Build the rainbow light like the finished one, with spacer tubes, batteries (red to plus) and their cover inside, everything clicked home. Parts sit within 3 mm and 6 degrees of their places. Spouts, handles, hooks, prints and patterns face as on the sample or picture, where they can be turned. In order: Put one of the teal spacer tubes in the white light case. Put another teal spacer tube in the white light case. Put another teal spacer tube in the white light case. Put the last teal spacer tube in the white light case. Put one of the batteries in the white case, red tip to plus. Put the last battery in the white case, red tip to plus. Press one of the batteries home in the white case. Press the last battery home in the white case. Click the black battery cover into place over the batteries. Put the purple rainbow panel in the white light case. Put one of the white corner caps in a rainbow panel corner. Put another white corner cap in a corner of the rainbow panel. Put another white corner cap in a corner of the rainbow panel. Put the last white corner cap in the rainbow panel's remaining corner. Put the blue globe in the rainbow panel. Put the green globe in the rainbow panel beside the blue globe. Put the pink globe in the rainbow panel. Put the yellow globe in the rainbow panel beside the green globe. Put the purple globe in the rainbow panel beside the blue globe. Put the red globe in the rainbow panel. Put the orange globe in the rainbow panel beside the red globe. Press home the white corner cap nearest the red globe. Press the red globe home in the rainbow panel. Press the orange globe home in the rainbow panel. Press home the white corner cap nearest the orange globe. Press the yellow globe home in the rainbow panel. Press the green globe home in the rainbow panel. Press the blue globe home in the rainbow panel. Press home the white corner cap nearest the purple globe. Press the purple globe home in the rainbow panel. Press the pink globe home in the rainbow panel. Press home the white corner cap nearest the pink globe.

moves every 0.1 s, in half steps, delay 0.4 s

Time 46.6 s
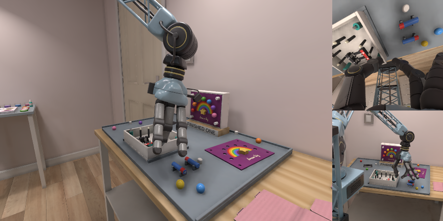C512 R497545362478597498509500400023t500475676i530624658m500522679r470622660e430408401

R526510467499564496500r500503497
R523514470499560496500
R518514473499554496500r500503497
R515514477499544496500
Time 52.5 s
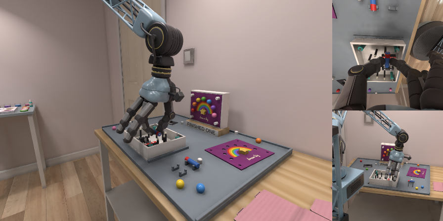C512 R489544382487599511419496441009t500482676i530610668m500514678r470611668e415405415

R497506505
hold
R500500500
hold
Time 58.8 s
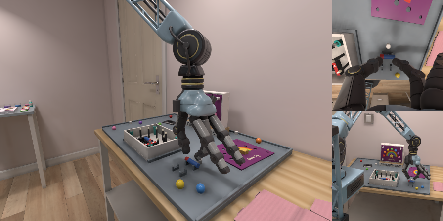C512 R519552356502600498559497419025t500475676i530625657m500523678r470625657e438407390

Rm500508500
Rt500494500m500505500
hold
hold
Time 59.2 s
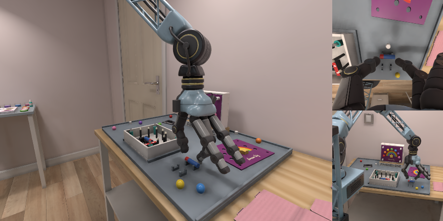C512 R519552356502600498559497419047t500464676i530625657m500535678r470625657e438407390

hold
R500502498
R498510498
R498518498
R498522500
R500520500
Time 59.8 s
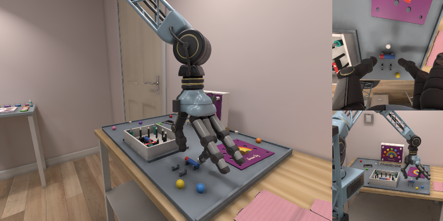C512 R519552356502600498559497419057t500459676i530625657m500539678r470625657e438407390

R500518500
R500514500
hold
R500502500
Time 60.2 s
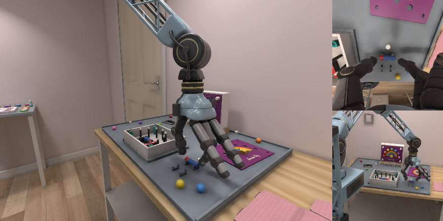C512 R519555356502600498559497419057t500459676i530625657m500539678r470625657e439409390

hold
hold
Rt500504500m500497500
Rt500505500m500495500
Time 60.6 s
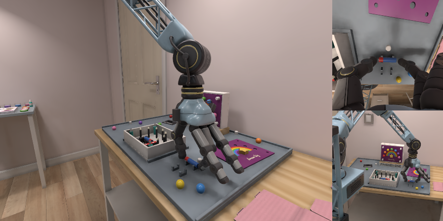C512 R519558356502600498559497419057t500459676i530625657m500539678r470625657e440411389

Rt500505500
Rt500505500m500495500
Rt500502500i500499501m500497500
Rt500502500i500497502r500498502
Rt500502499i500496503m500496499r500496503
Ri500497503r500496503
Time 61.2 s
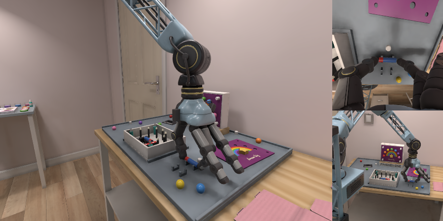C512 R519558356502600498559497419049t500463676i530625657m500535678r470625657e440411389

Ri500495504
R500498500i500495504r500495504
R500492500
R500486500
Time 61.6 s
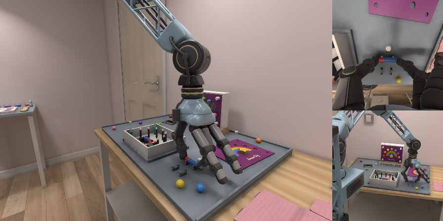C512 R519558356502600498559497419047t500464676i530621660m500534678r470621660e440411389

R500476500
R500462500e487480505
R496456501500492500500e483472504
R490462508500480500500
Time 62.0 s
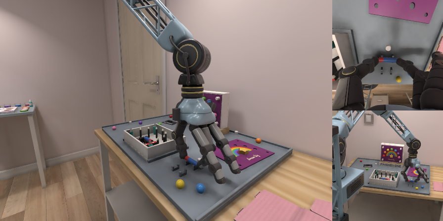C512 R519557356502600498559497419047t500464676i530617663m500534678r470616664e440410389

R483474513500466500500
R478482516500454502500
R473484519500446502500
R473484521500440502500
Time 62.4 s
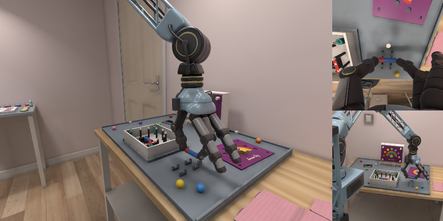C512 R518549356502600498564497423047t500464676i530617664m500534678r470616664e436404390

R469488522500436502500e485460483
R471490522500434500500e486462481
R469492522502434500500e488464479
R468492524502436502500e489466475
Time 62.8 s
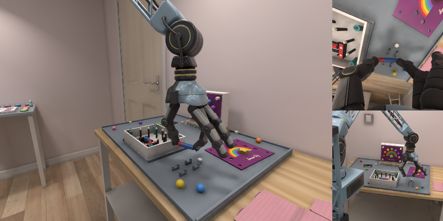C512 R513546360502600498587497451047t500464676i530617664m500534678r470616664e434396387

R468492524500436502500e489468475
R468494524500434500500e491470476
R471494522500434500500
R469496522500434502500
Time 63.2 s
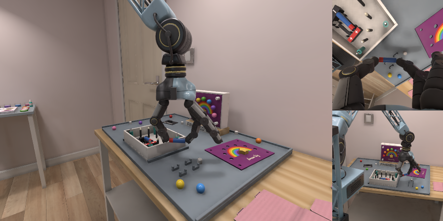C512 R507544365503600500600497496047t500464676i530617664m500534678r470616664e431389382

R471498522500436502500
R471498522502436500500
R468498524502436500500
R469496522500434500500
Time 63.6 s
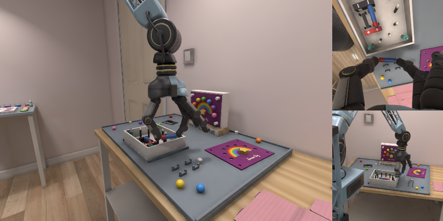C512 R501543369502600501591497542047t500464676i530617664m500534678r470616664e429383378

R468498524500434502500
R470498524500434500500
R471502522500436500500e498488483
R469502522502436500500e497490485
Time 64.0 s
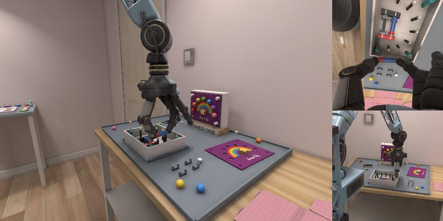C512 R494543374502600502563497578047t500464676i530617664m500534678r470616664e428378372

R470502524502436502500e499492484
R470502524500436502500e500492482
R469504522500436500500e502494482
R471504522500436500500
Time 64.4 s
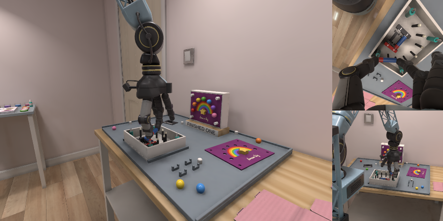C512 R488543379501600503521497598047t500464676i530617664m500534678r470616664e428376368

R473506521500440500500
R475508519500448500500
R479508514502460500500
R485508511502470500500
